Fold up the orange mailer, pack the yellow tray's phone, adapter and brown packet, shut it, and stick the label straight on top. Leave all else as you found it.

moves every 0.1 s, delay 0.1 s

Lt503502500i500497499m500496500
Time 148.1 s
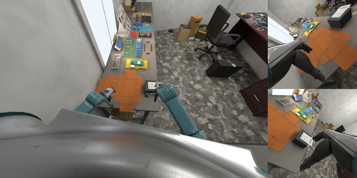C560 R537642320500600500520500598096t515488623i521606624m504606625e570611235 L456661319500600500480500402096t515512623i521394624m504394625e409607236

Lt516513494i502490495m500483495
Lt515519491i502492497m500481494
Lt514517490i503492496m500481492
Lt513510493i502492496m500482490
Lt513504495i501492495m500484491
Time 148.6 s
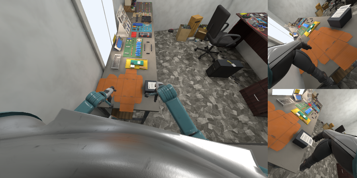C560 R537642320500600500520500598096t515488623i521606624m504606625e570611235 L456661319500600500480500402096t532530614i524385620m504372618e409607235

Lt512502496i501491494m500489493
Lt515502494i501492494m500492496
Lt514500495i501488492m500494497
Lt513500495i501488490m500495497
Lt513499495i501490491m500494495
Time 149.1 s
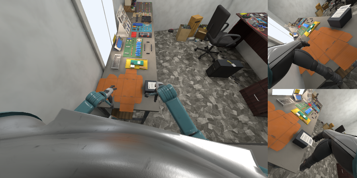C560 R537642320500600500520500598096t515488623i521606624m504606625e570611235 L456661319500600500480500402096t555532607i525369610m504354608e409607236

Lt513499494i501494494m500494495
Lt514499492i501494494m501495496
Lt515500489i501494493
Rt516492497i501511495m500513498 Lt514499490i500494494m500499499
Rt516483492i502509496m500519494 Lt512498491i500494494
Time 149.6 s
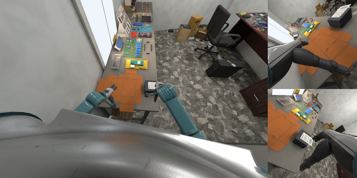C560 R537642320500600500520500598096t516488623i521606624m504607625e570611235 L456661319500600500480500402096t577528597i526362604m505347602e409607236

Rt515481490i503508496m500519493 Lt511497490i500494493
Rt515487491i502508496m500519491 Lt512497488
Rt514494494m500517490 Lt510497490i500499498
Rt516497495i501508496m500514492 Lt507497494
Rt516498493i501507495m501510493 Lt506497494
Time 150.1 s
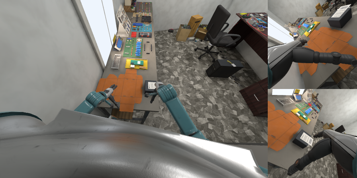C560 R537642320500600500520500598096t543470613i524617619m504638613e570611235 L456661319500600500480500402096t595523582i526356597m504346602e409607236

Rt516498492i501507495m501507495 Lt507497492
Rt513497492i501508494m500506496 Lt507497491
Rt510499495i501512491m500505497 Lt507497492
Rt509501496i501512490m500504497 Lt507496491
Rt511501493i501511490m500505496 Lt506497489
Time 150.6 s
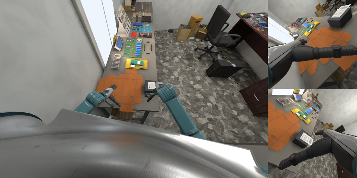C560 R537642320500600500520500598096t565471605i525631609m504649606e570611235 L456661319500600500480500402096t607514572i526356596m504346602e409607236

Rt514500490i501510490 Lt506499485
Rt512501492i501507492m500502498 Lt505498486
Rt510502494 Lt504497490 B500498503
Rt512502490i500501498 Lt504497492 B500492511
Rt512501488 Lt503497493 B500483523
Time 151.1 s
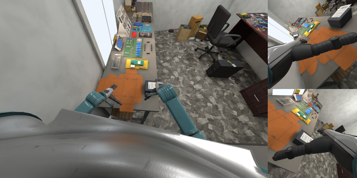C560 R537642320500600500520500598096t583476595i527643597m504653602e570611235 L456661319500600500480500402096t615510553i526356596m504346602e409607236

Rt512500486 Lt503496491 B499474534
Rt511502487 Lt503497488 B499467544
Rt511504487 Lt503496491 B500460553
Rt510504486 Lt502496491 B501454562
Rt509504486 Lt502496491 B501450568
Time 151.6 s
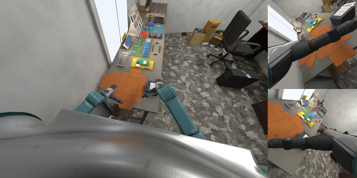C560 R538642320500600500520500598096t603481575i527643597m504654602e568611235 L456661319500600500480500402096t621502540i526356596m504346602e407607238

Rt508505486 B501446572
Rt507505488 B501444575
Rt506505489 B502443577
Rt505505489 B502443577
Rt505506486 B501444575
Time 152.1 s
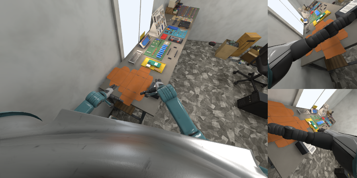C560 R537642320500600500520500598096t615490556i527643597m504654602e567611234 L456660319500600500480500402096t622498533i526356596m504346602e406607239

Rt505506486 B501447572
Rt503505489 B501452566
Rt502504490 B501457559
Rt502503489 B500462551
B500469542
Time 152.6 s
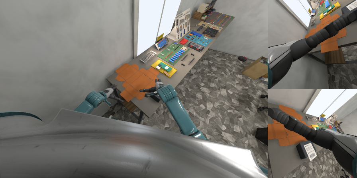C560 R537642320500600500520500598096t621499537i527643597m504654602e567611235 L456661319500600500480500402096t622498533i526356596m504346602e407607238

B500477532
B500485521
B499493509
B500496506
B503492515
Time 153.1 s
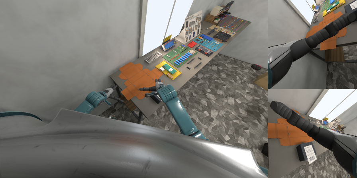C560 R537642320500600500520500598096t623504533i527643597m504654602e569611235 L456661319500600500480500402096t622498533i526356596m504346602e409607235

B505484529
B508475542
B510469553
B512464562
B513461568
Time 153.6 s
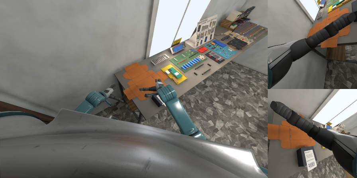C560 R537642320500600500520500598096t623504533i527643597m504654602e568611234 L456660319500600500480500402096t622498533i526356596m504346602e407607238

B514458572
B515457574
B515458574
B515460571
B513463565
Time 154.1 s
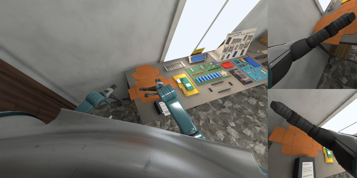C560 R537642320500600500520500598096t623504533i527643597m504654602e567611234 L456660319500600500480500402096t622498533i526356596m504346602e407607238

B511468557
B509473548
B507479537
B504486524
B502494511
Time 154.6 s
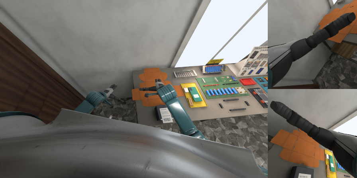C560 R537642320500600500520500598096t623504533i527643597m504654602e568611235 L456660319500600500480500402096t622498533i526356596m504346602e408607236

Rt499497499
hold
hold
hold
R517485506498489500500e527492512 L495476511500511498500
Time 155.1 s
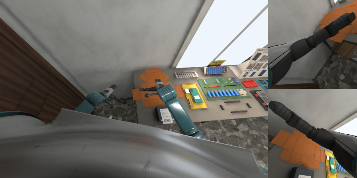C560 R537642320500600500520500598096t622501532i527643597m504654602e570611235 L456661319500600500480500402096t622498533i526356596m504346602e409607235

R532470512497478499500e548483521 L489453523499523496500
R540462516497473499500e552477524 L486442529499528495500
R540463516496472500500 L486442529499528495500
R540462515496472500500 L487441528499528495500
R540462514496472500500 L487440528499528495500e476459544
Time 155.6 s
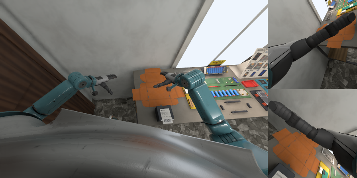C560 R554626326503600495479505598096t622501532i527643597m504654602e589603244 L450636331506600498443502418096t622498533i526356596m504346602e389593254

R540463515496473500500 L486441529498528495500e489467541
R537465514496475500500 L487445528499526495500e499477538
R523477509498484500500 L492464517499517496500
L498486505
R500499499500499500500
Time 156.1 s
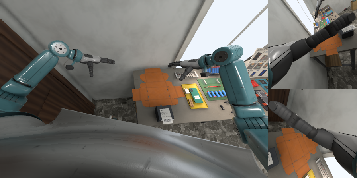C560 R571610333506599491443510582096t622501532i527643597m504654602e603587255 L445612342512599493416506447096t622498533i526356596m504346602e383577273

L500500499
hold
R500502500 L500502501
R500505500e500504500 L500505500e499503499
R500509500e501508500 L500509500e499507499
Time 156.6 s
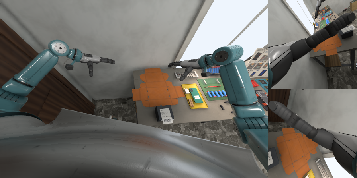C560 R571611332506599492443510582096t622501532i527643597m504654602e603587256 L445612342512599492416506447096t622498533i526356596m504346602e383577274

R499514500e502512501 L500513500e499512500
R500517500e503516501 L500517501e499516500
R500521500e502520501 L500521500e498520500
R500525500e502522500 L500525500e499522499
R500527500e502522499 L500527500e499522499
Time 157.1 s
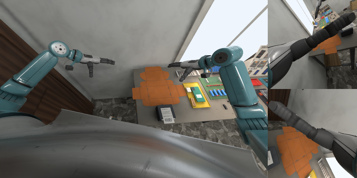C560 R571611332506599492443510582096t622501532i527643597m504654602e604586255 L445612341512599492416506446096t622498533i526356596m504346602e383576273

R500525500e502521500 L500525500e499521499
R500522500e502520501 L500522500e498520500
R500520500e502520502 L500520500e498520500
R500521500e502521502 L500521500e499520500
R500521500e502521502 L500520500e498520501
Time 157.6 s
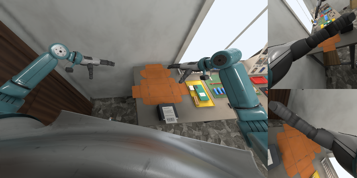C560 R570613330506599491443510582096t622501532i527643597m504654602e605586253 L445614340512599492416506447096t622498533i526356596m504346602e382576272

R500521500e502521502 L500521500e498520501
R500522500e502522502 L500522500e499520501
R500522500499500500500e502521502 L500522500e498520501
R500522500e502521502 L500522500e498520501
R500521500e502521501 L500521500e498520501
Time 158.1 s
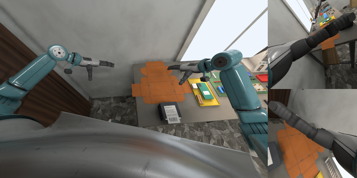C560 R570613328506599491443511582096t622501532i527643597m504654602e606586251 L444614338512599492416506447096t622498533i526356596m504346602e381575270

R500520500e503521501 L500520500e498519501
R501521500e503522501 L500521500e498519501
R500523500e503522501 L500523500e498520501
R500522500e503522501 L500522500e498520501
R500521500e503522501 L500521500e498519501
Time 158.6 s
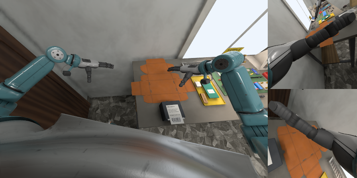C560 R569613325506599491443511582096t622501532i527643597m504654602e607586249 L444614335512599492416506447096t622498533i526356596m504346602e379574267

R500521500e503522501 L500521500e498518502
R500522500e503522501 L500522500e498519501
R500521500e503521502 L500521500e498519501
R500520500e504521502 L500521500e498518501
R500520500e504521502 L500520500e497517502
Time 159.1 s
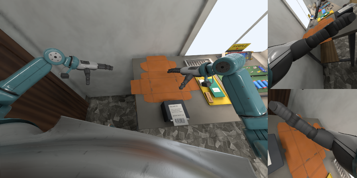C560 R569613321506599491443511582096t622501532i527643597m504654602e607586246 L443614331512599492416506447096t622498533i526356596m504346602e377573264

R500521500e504521502 L500521500e497517502
R500521500e504521501 L500521500e497517501
R500519500e505520502 L500519500e497516501
R500515500e505519503 L500515500e496514502
R500511500e505515503 L500511500e496510502
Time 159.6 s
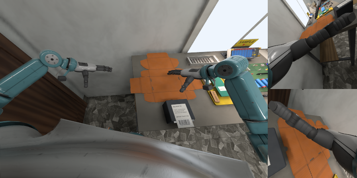C560 R568612317506599491443511582096t622501532i527643597m504654602e609586243 L442613327512599493416506447096t622498533i526356596m504346602e375570261

R500506500501500500500e504508502 L500507500e497505501
hold
hold
hold
L500501500
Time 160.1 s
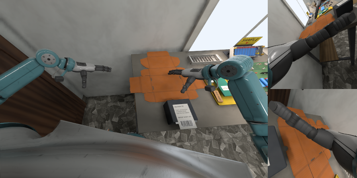C560 R567610316506599492443510582096t622501532i527643597m504654602e610586243 L442611325512599493416506447096t622498533i526356596m504346602e373569260

hold
R500501500t500500499i500499501
R500512500498500499500
R501527499496500497500
R501532499495500497500t500500499
R501526499496500498500i500499501
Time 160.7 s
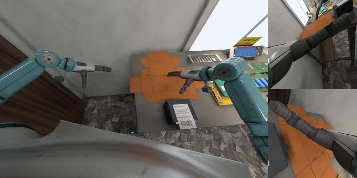C560 R568615316508599489443513581096t622501531i527642597m504654602e609587242 L442611325512599492416506447096t622498533i526356596m504346602e373569260

R500519499498500498500
R500515499498500498500
R500513499t500501499 L500504503500501498500
R501513499498500499500 L500508508499502496500
R500509499 L500511510498503495500
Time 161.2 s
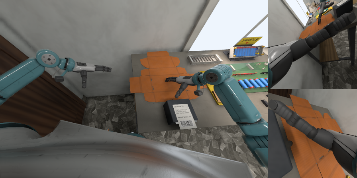C560 R568625315511598484444520581096t622501530i527642598m504654602e607589242 L442611326513599492415507447096t622498533i526356596m504346602e374569260

R500506499t500500499 L500512511498503495500
R497504500t500500499m500497504 L500512511498503495500
R493504500m500497504 L500512511498503495500
R485503498 L500512511498503495500
R476503497m502497503 L500512511499503495500
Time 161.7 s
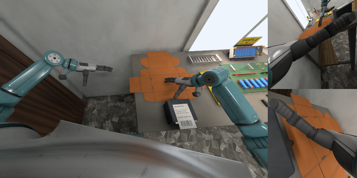C560 R567627315510598485444518581096t622502529i527642598m503656599e607590241 L442617331521597488414513451096t622498533i526356596m504346602e379577264

R467503496t500501499 L499512510499503495500
R462503496m503497504 L499512510498503495500
R458503495m503497503 L500512511498503495500
R457503495t500500499 L500512511498503495500
R457502495t500500499 L500512511498503495500
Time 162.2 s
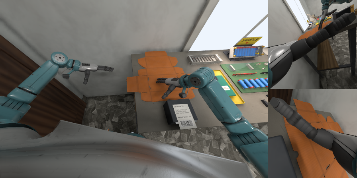C560 R551627314511598485445519581096t622503528i527642598m501657598e599594246 L442623336530594484413520456096t622498533i526356596m504346602e386583269

R458502495m503499502 L500511511498503495500
R462502495 L500512511498503495500
R469502496t500501499 L499512511498503495500
R477502497498499499500i500499501m503498502 L500512511499503495500
R484502498m503497503 L500511511499503495500
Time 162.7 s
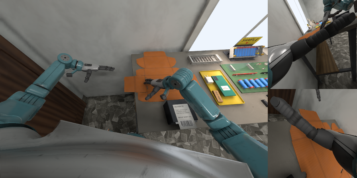C560 R531627312511598484445519581096t622503527i526642598m501658596e588598251 L442629342538590478412527460096t622498533i526356596m504346602e394586276

R491502498t500500499 L500508507499502497500
R496502499t500500499i500499502m503499502 L500504503499501499500
Ri501499502
Ri501499501m503499502
Rt500501499i501501499m503499502
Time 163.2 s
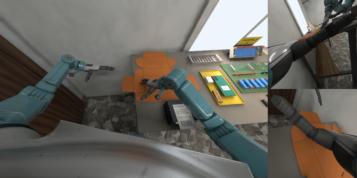C560 R527627311511598484445519581096t622504525i526641599m502658596e584599253 L443633345542588476413531463096t622498533i526356596m504346602e399587282

R500500499t500497506i502504496m506492510 L507499500501499502500
R500492499t500497506i502505494m507490512 L530495500502498507500
R505486500i501503496m507488514 L552491500504497511500
R520487502500499500500t500499502i499500500m503487513 L562489499505496513500
R534491505502498501500i499502498m498498502 L563489499506495513500
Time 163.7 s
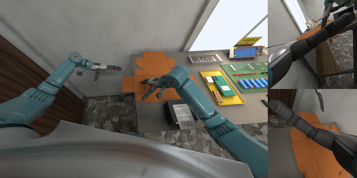C560 R529623311511598483444520580096t622501531i528644596m510648608e585598254 L457630345532593480411522461096t622498533i526356596m504346602e400588280

R541497506503498502500m495506494 L564488499506495513500
R544502506503498503500i500500499m495509490 L564488499505496512500
R545504506503497503500i500498502 L563489500505496512500
R542506505503497502500 L562490500505495513500
R534511503504498502500 L562490499506495513500
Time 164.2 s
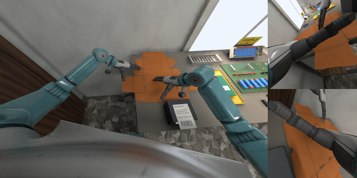C560 R550623315508599489440513579096t622501531i527644596m504652603e599594246 L489625345510599490411504455096t622498533i526356596m504346602e412590288

R524517501503499502500 L557495499505496512500
R513519499503500502500m500501500 L539508500504497508500
R504518498502500502500 L521521501502498504500
R500518497502500501500 L507525500
R499518496501500501500m500498502 L501521500
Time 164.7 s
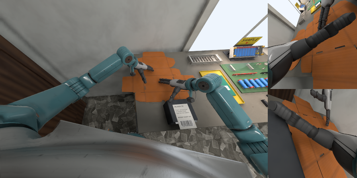C560 R559631315503600495438506579096t622501531i527644596m504657598e605594237 L510628345494600496414493450096t622498533i526356596m504346602e433589296

R498515497t500499502i499499501m501500500 L497512500500500500500
R493512497t499496509 L492508499m501504505
R486511497t498494512i499497503m501496505 L485506499m501507508
R477510496498498496500t497493516i500496505m502494507 L476505498498499503500i501501502
R469510495i501495507m503492510 L467505496i501502503m500510512
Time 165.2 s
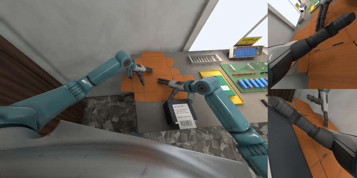C560 R555632315498600496438502579096t622502527i525644595m503659594e604595236 L507631345496600499414496450096t622498533i527356596m505342597e430591293

R464510494499498494500t499498508i503494507m503487515 L462505495498498502500m498513514
R463511493500498493500t501504498i504494506m504485516 L461505494i500503503m497515516
R465511493499497494500t501502497i505496504 L462505494497498503500i499501501m496515516
R468511494t501501496i505497502m505485515 L464506495i499499497m495516515
R471511494495497495500t500498500i505498501m505486515 L467507496497498504500m495515514
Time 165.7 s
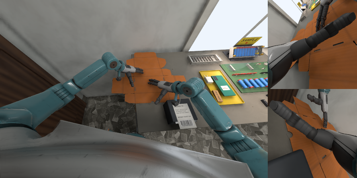C560 R539632315499600500437499578096t622502532i527642598m504656599e596600239 L490631343497600499415497448096t622498533i527358598m505345601e416592289

R477510495i503499499m505486514 L473507497i500499499m495513513
R484510495i501501499m504487514 L479506498m495514513
R491510496i498502499m504485515 L487502499
Ri495500502 L492497500m495513512
Ri492499502 L495492500497498503500m497512511
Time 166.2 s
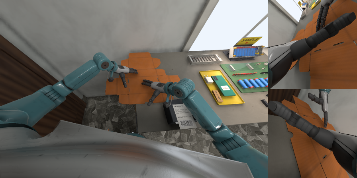C560 R531632314500600501436499577096t622501532i529644596m504656598e590602241 L482630342497600499415497447096t622498533i527356597m502348604e408590285

Ri492498502 L490490501497499500500m500508507
Ri495500500 L474495505496502494500m504500500
Ri501505493 L458501508496505488500m506491492
Ri506505493m506484515 L450504509496507484500m503491491
Ri509505493 L450505509495507483500
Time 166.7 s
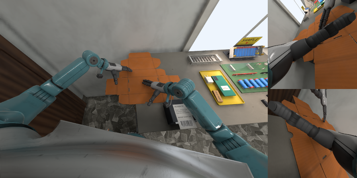C560 R531632314500600502436499577096t622501532i523645595m504656599e590602241 L469627343508600494413504451096t622498533i527356597m505350606e400587282

Ri504502497m507484515 L451508507493507482500m499498498
R499510496493498496500i500499500m507485515 L453511505492508482500m499499499
Ri498497504m507486514 L455513504492508482500
Ri499497504 L463512503492507484500
Ri499498503 L479507501495505490500
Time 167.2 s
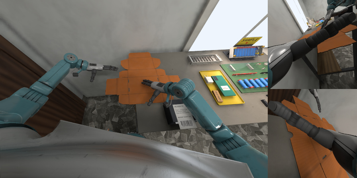C560 R531632314500600502436499577096t622501532i527646594m504656599e590602241 L445632345538590479412527461096t622498533i527356597m504347602e395585279

Rm506485515
Rm506484515
hold
Ri500499501
Rm506486514
Rm506488513 L500501501
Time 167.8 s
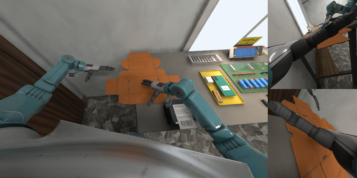C560 R531632314500600501436499577096t622501532i527644597m504655599e590602241 L443633345542588476413531463096t622498533i527356597m504347602e398585282

Rm506489512
Ri500499501m505488513 L500501501
Ri500498502m505486515
Rm505485515
Ri500497503
Rm505485516
R499511496494498496500m505484515 L503513500
R500513496i500499501 L507528500
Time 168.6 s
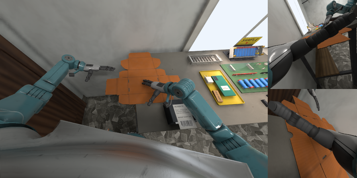C560 R531632314500600502436498577096t622501532i527642597m504656600e590602241 L443633345542588476413531463096t622498533i527356597m504347602e398585282

R500514496494498497500i501500500m506487513 L515532501
R500515495494498497500i500500501m506484515 L524525502
R500515495494499497500i500498503m506485515 L533515503
R500515495494499496500i500498503 L538507504
R500516495494498496500i500497503 L537502504
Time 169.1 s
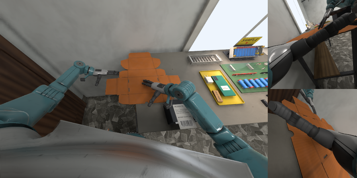C560 R531634314497600504436495577096t622501532i527644597m505656598e591602239 L454645346542587475413531463096t622498533i527356597m504347602e407590285

R500517495494498496500i499497504 L532500503
Ri499496504m505485515 L527498502499500498500
L522496502498501496500
Ri499499501m504485516 L515494504498502496500i501500499
Ri499497502 L507491505501502498500i501499498
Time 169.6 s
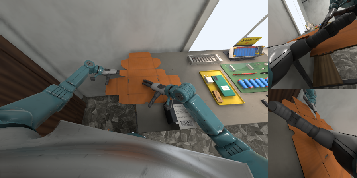C560 R531635314495600507436492577096t622501532i527644596m505657598e592603237 L469645347544586473413533463096t622498533i526358598m504347602e414592287

Ri499496504m504485516 L502489506506503499500i502497496
Ri499495506m504485516 L500486508511503500500i503493492
Ri500494508 L500484509514504500500i504491490
Ri500492509m505485516 L500482509515505499500i505490487
Ri501490511 L500486506511504499500i506489484
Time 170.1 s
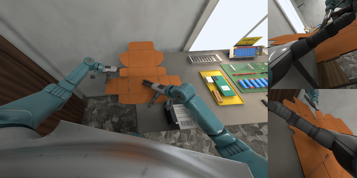C560 R531635314495600507436492577096t622501532i526645595m504657597e592603236 L470639350542589484411537473096t622498533i526358599m504347602e414591287

Ri501490510m506485516 L500492503i507491487
Ri502491509 Li506492488
Ri502492508m507485516 Li505497495
Rm507485515 Li502503503
Ri501493507 L501497500502501499500i500506507
